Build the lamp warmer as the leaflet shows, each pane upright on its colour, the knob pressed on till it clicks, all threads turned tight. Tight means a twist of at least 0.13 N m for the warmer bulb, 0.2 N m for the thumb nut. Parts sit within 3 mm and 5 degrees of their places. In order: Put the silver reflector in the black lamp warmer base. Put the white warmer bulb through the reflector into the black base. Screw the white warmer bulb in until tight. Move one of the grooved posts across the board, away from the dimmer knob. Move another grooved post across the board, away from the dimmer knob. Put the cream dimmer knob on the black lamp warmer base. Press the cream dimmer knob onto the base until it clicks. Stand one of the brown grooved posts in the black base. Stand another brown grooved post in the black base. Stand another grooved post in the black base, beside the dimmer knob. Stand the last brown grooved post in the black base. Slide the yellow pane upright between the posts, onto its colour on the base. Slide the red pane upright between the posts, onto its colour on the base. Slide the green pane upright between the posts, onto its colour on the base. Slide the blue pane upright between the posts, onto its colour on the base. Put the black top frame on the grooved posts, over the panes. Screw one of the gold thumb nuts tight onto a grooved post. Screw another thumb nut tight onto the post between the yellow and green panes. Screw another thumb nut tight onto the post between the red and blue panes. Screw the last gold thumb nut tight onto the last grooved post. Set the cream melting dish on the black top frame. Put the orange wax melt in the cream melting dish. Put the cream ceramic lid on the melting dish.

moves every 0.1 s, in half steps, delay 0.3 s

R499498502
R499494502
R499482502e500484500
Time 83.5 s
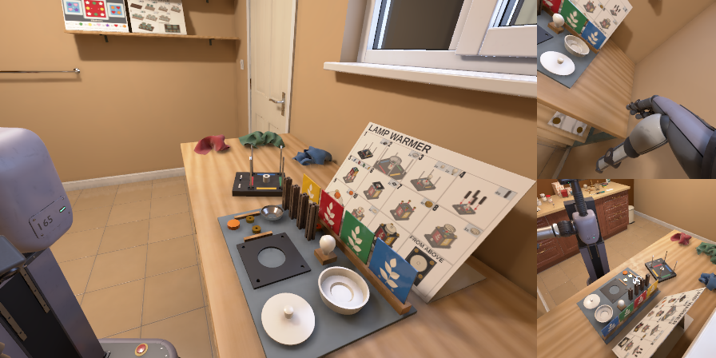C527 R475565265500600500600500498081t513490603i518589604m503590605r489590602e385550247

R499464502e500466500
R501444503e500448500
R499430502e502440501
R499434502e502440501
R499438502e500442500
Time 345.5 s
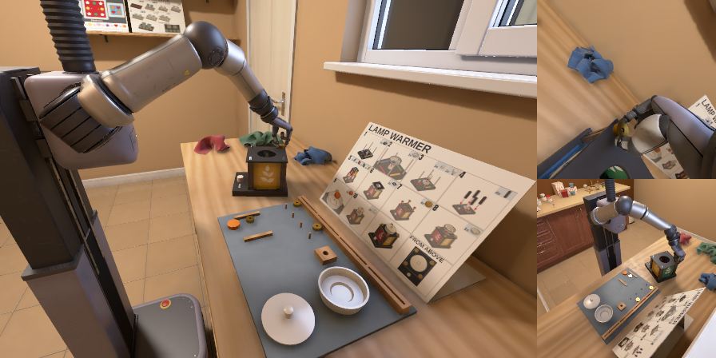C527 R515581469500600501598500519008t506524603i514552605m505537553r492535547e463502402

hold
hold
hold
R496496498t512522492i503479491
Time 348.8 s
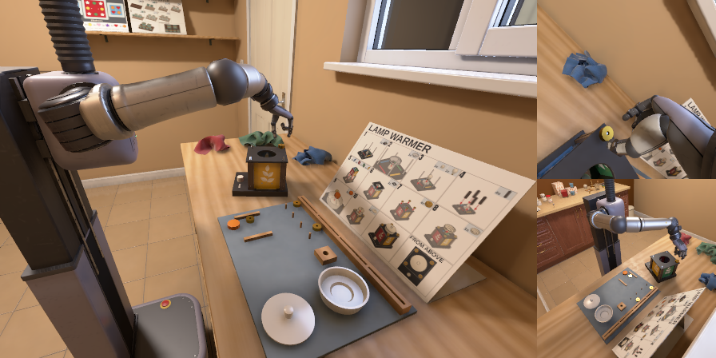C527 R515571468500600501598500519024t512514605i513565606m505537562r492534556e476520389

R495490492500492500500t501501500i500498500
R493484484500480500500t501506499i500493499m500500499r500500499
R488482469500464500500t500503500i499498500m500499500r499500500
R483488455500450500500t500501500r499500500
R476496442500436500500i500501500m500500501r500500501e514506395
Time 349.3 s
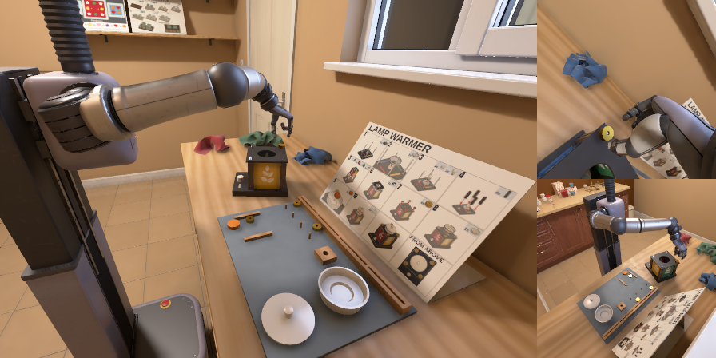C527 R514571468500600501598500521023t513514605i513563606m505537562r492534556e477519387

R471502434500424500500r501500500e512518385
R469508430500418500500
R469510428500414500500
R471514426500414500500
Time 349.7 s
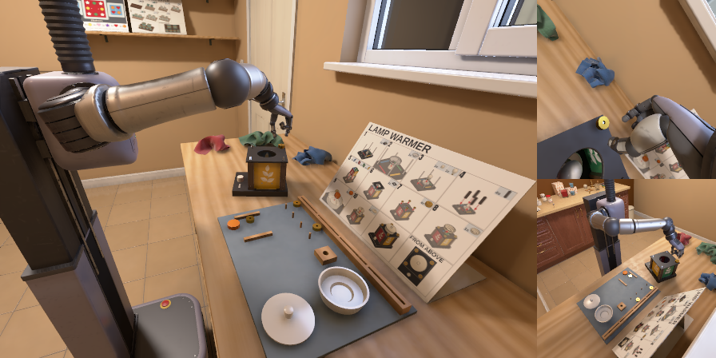C527 R512569461500600500588500547020t513517605i513562606m505536562r491534556e479519372

R471516428500414500500e487536405
R471518428500414500500e486542419
R471520428500414500500e485544431
R471522428500414500500e484544439
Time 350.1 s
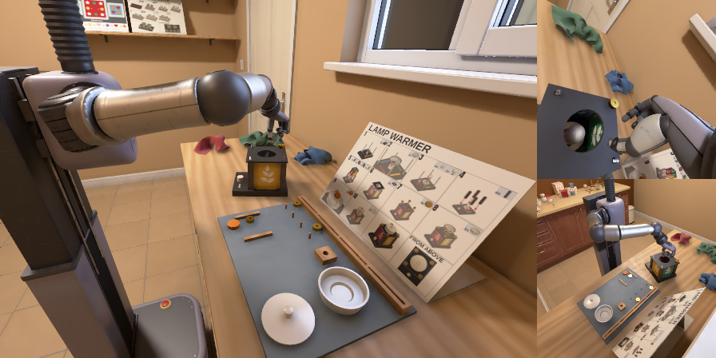C527 R507571449500600500557500582020t513517605i513562605m505537563r492534555e478523355

R471524428500414500500
R469526428500414502500
R469526428500414502500
R469528430500412500500
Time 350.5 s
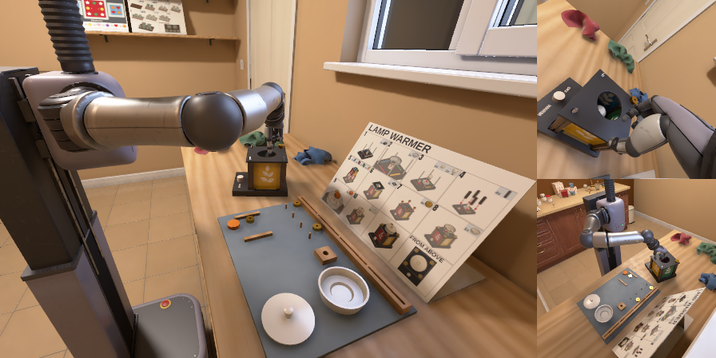C527 R503574437500600500513500599020t513517605i513562605m505537563r492534555e475531344

R471530428500414500500e493530486
R471532428500412500500
R471536428498414500500
R471538428498414500500
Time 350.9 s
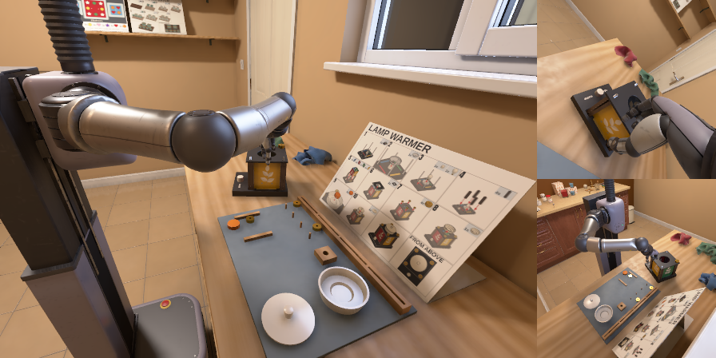C527 R498579426500600500467500594020t513517605i513562605m505537563r492534555e473535339

R471542428498414500500
R471546428500414500500
R471552430500416500500e498518498
R473556436500422500500e496524496
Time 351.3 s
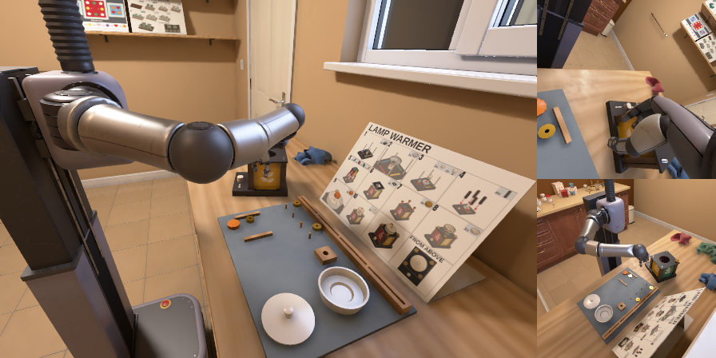C527 R494585414500600500427500568020t513517605i513562605m505537563r492534555e473538338

R476558446498432500500
R483556461498450500500
R488550475498468500500
R493534486
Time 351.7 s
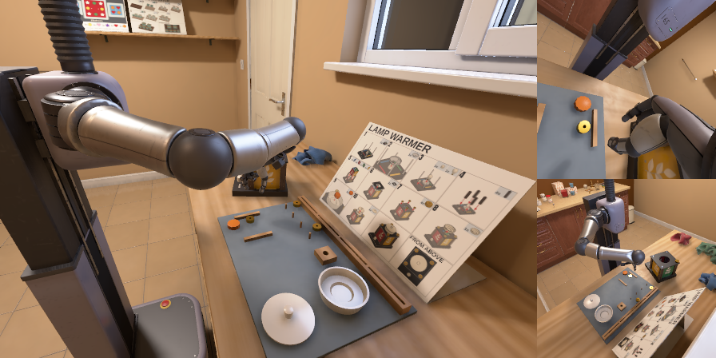C527 R490593402500600501404500529020t513517605i513562605m505537563r492534555e472542338

R496518494500492500500
hold
hold
hold
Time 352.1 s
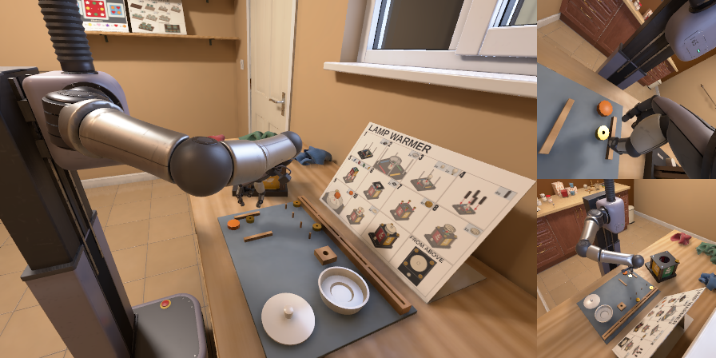C527 R488601398500600500401500511020t513517605i513562605m505537563r492534555e472543338

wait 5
R498498504
hold
hold
hold
R498500500
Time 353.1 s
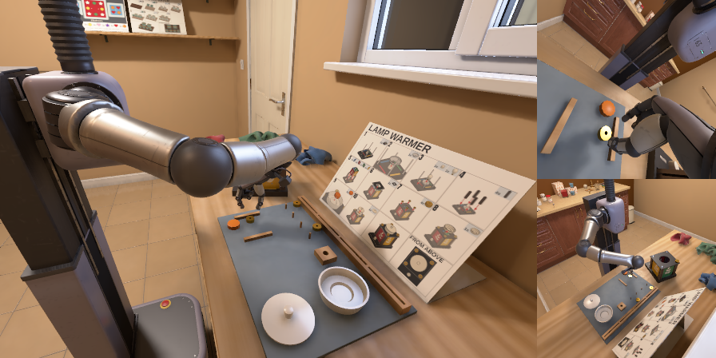C527 R488601398500600500401500510020t513517605i513562605m505537563r492534555e473544339

hold
R498506500500498498500
R498518502500494498500
R496534502500488500500
R496548502498486500500
R498552500498488500500
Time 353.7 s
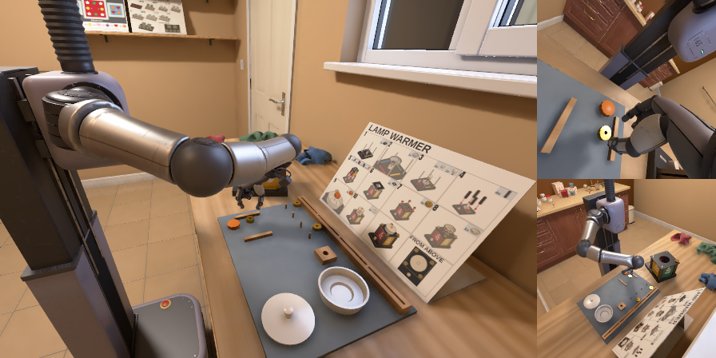C527 R488602398500600500400500510020t513517605i513562605m505537563r492534555e473544339

R498548500
R498534500
hold
hold
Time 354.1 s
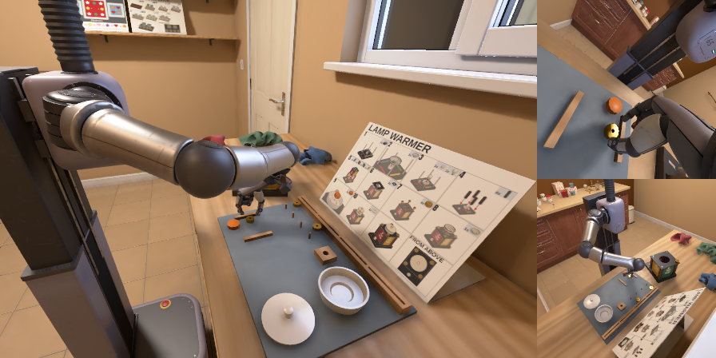C527 R488609398500600500400500503020t513517605i513562605m505537563r492534555e473546342

hold
hold
R498498504t500505500i500496500
Ri500495500
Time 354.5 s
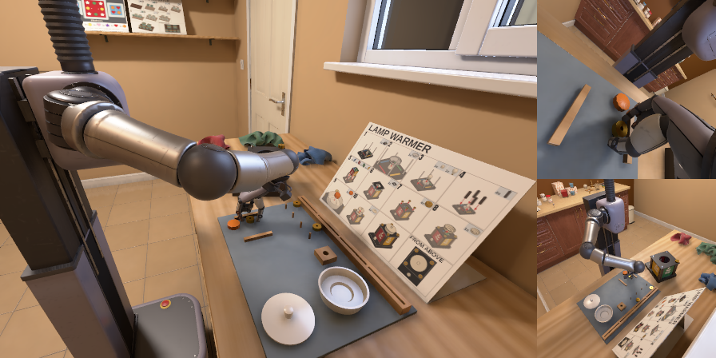C527 R488613398500600500400500502020t513517605i513562605m505537563r492534555e474547342

Rt500505500i500495500
R498496502t500505500i500495500
R498480502t500505500i500495500e498500494
R500460506500502500500t500503499i500496499
R509434519500514500500t500510497i501489497m500500498r500500498
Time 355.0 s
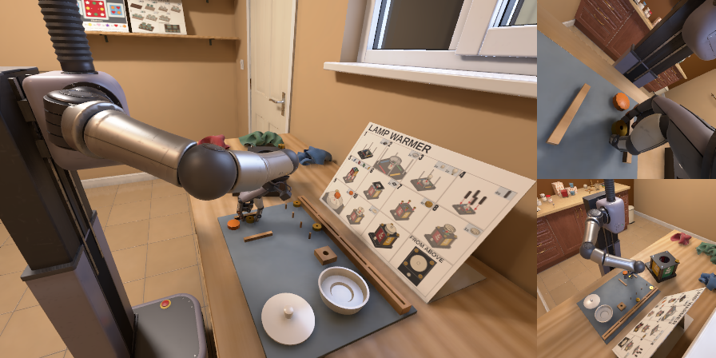C527 R488613398500600500400500502013t513521605i513557606m505537563r492534555e474547342

R523418538500526500500t501517494i502482494m500500497
R536408559500544500500t501519493i503481493r500500497
R548408579500558500500t502520493i504480492m500500497
R555410590500566500500r500500498e517476541
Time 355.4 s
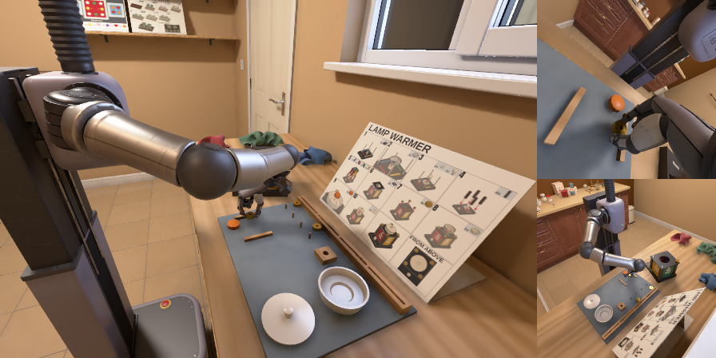C527 R488606400500600500400500506010t513523604i513555605m505537562r492534554e474545342

R559416594500570500500t501519494m500500497r500500498
R559422596500572500500i501481493r500500498
R559426596502574500500
R557432598502576498500t503520493m500500498r500500498
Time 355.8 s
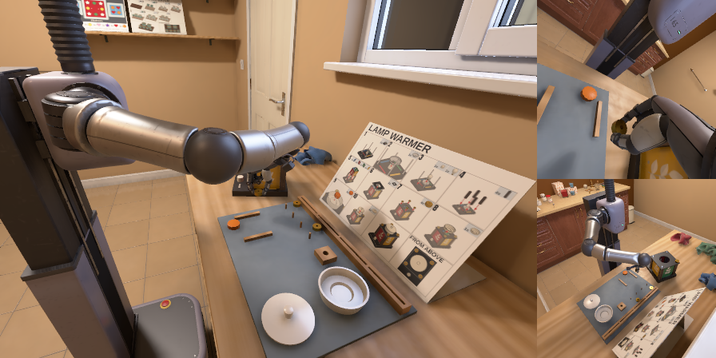C527 R496592412500600499407500536009t513524604i515554605m505537558r492534552e477540348

R555436596502576498500
R548448587500568498500e509480543
R542460575500558500500m500500498r499501499
R530476556500544500500
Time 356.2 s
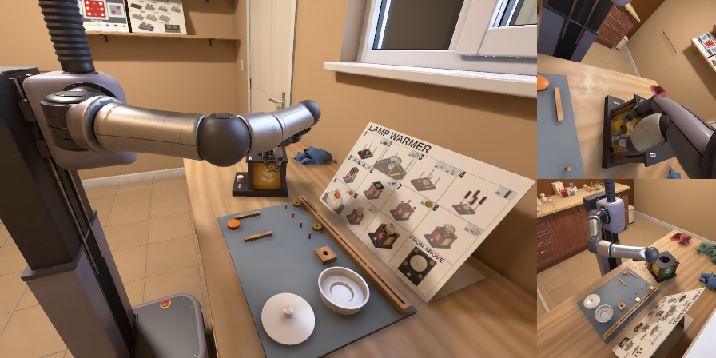C527 R506580427500600500429500570009t513524604i513554605m505537556r492534549e479536356

R521488541500532498500
R510496523t501520494m500501499r500501499
hold
hold
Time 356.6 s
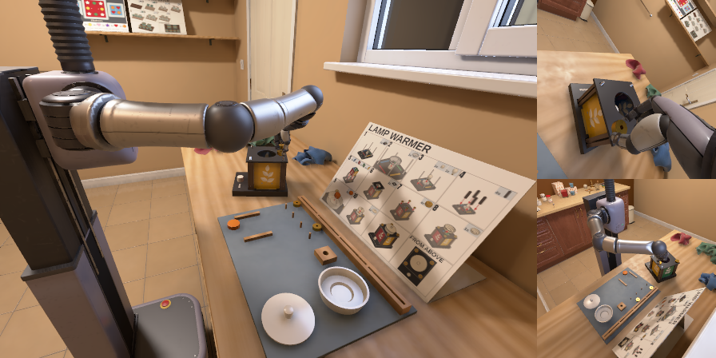C527 R513574438499600499454500589009t514524604i513554605m505537554r491535548e480534362

hold
R498498500502500500500
hold
hold
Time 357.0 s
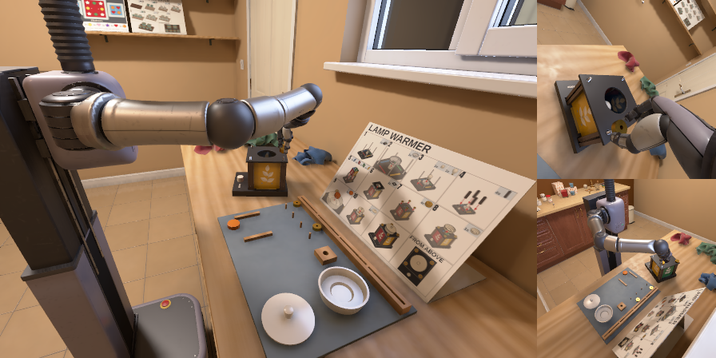C527 R514574441500600500459500591009t513524605i513554605m505538553r491536547e480533363

hold
hold
R496500502498500500500
R498500502496500502500
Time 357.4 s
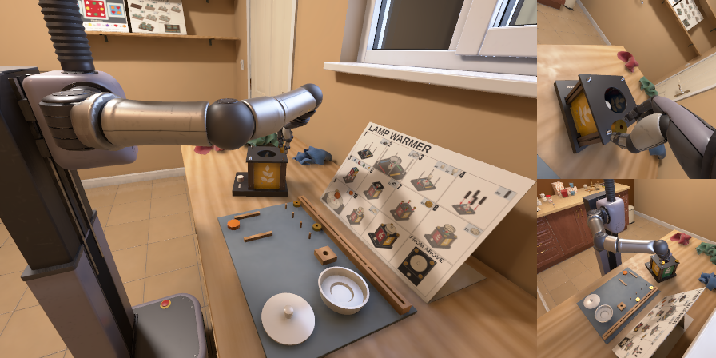C527 R514574440500600500459500591009t513524605i513554605m505538553r491536547e480533363

R500500504496500506500
R502504504496500506500
R500508504
R498512502t500520493
R496514502
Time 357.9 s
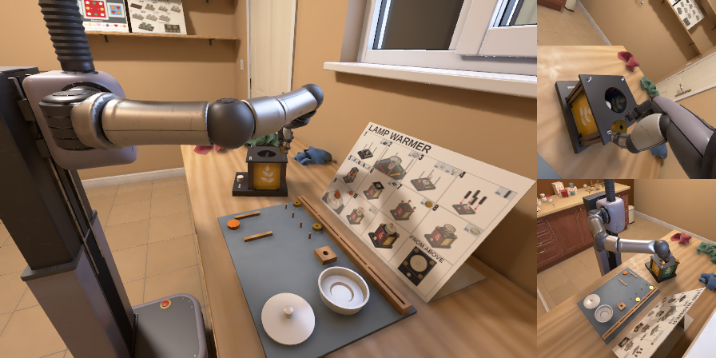C527 R514575441498600499459500591009t513524605i513554605m505538553r491536547e480533365

R498514502
R498514502
R498514500
R496514500
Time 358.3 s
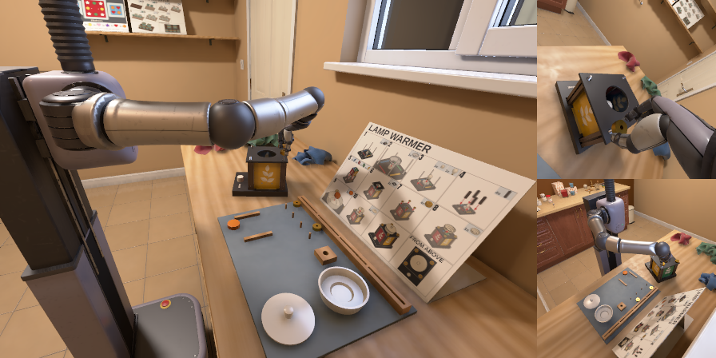C527 R514577441497600498459500591009t512524605i513554605m505538553r491536547e480534365

R496514500
hold
R498504502
hold
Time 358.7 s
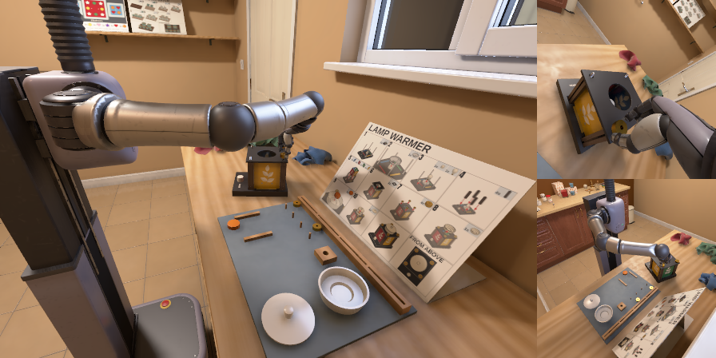C527 R514580441497600498459500591009t512524605i513554605m505538553r491536547e480535365

hold
R498500502500522500500
R498500500500544500500
R498500500500564500500e494492442
R498500500500566500500
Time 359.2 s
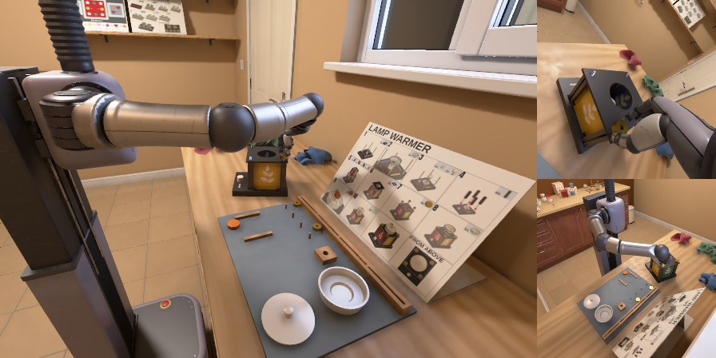C527 R515580441497600498461500592009t512524605i513554605m505538553r491536547e480536365

R498500500500550500500
hold
R498500502
hold
